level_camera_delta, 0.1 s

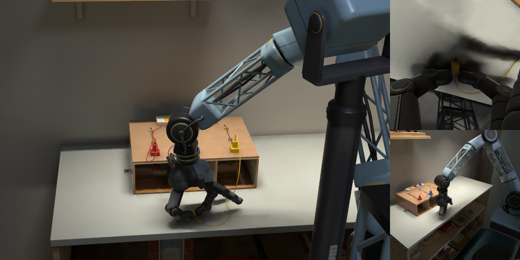R 22 976 1403, 12 99 2, 85 -11 52, 8, tips 0 -16 158, 30 122 160, 0 15 160, -30 125 157. Base. Camera 985, 1 45 89, 100 -2 0

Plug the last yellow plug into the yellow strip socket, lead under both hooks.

R500500500500500500492t500501499i500499500m500496498r500495504 B500500500
